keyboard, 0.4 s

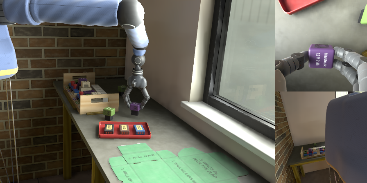R 24 577 1691, 0 100 1, -95 0 32, 48, tips 0 -35 176, 15 35 178, -15 35 178. Base. Camera 1518, 2 28 96, 100 -6 0

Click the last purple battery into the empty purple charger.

> a13 r88 w10 q4 x15
